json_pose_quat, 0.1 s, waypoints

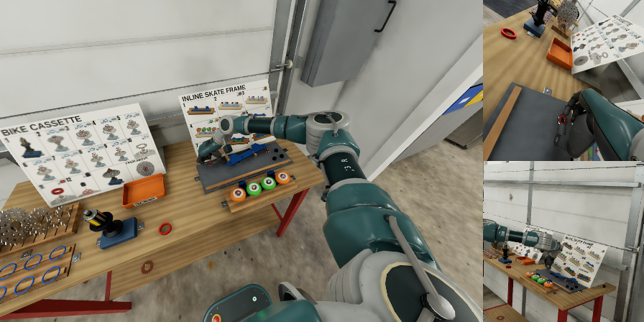R 617 -86 27, 0 0 -100, 29 96 0, 8, tips 18 30 106, 18 62 108, 7 44 67, -10 40 59, -21 39 54. Base. Head -23 48. Camera 128 -33 575, 62 -26 -74, -39 -92 0
{"arm": {"position": [0.617, -0.086, 0.027], "rotation": [0.001, -0.148, -0.989, 0.002], "gripper": 0.008, "thumb": [0.018, 0.030, 0.106], "index": [0.018, 0.062, 0.108], "middle": [0.007, 0.044, 0.067], "ring": [-0.010, 0.040, 0.059], "little": [-0.021, 0.039, 0.054]}, "base": [0.000, 0.000, 0.000], "head": [-0.396, 0.835]}

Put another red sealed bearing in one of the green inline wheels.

{"arm": {"position": [0.589, -0.105, 0.060], "rotation": [0.001, -0.147, -0.989, -0.003], "gripper": 0.004, "thumb": [0.018, 0.032, 0.105], "index": [0.019, 0.058, 0.106], "middle": [0.007, 0.044, 0.065], "little": [-0.021, 0.040, 0.053]}, "base": [0.000, 0.000, -0.001], "head": [-0.394, 0.835]}
